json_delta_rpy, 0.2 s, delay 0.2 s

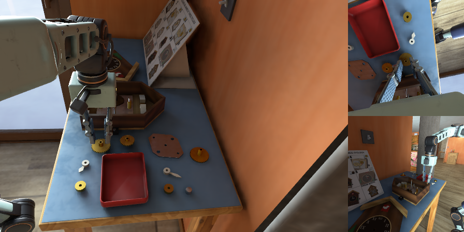R 437 88 52, 0 -1 -100, -98 18 0, 27. Camera 426 -377 540, 32 68 -66, 94 -32 13

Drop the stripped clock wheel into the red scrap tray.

{"arm": {"position": {"x": 4.1, "y": 11.4, "z": 36.4}, "rotation": {"roll": -1.3, "pitch": 0.3, "yaw": 0.0}}}
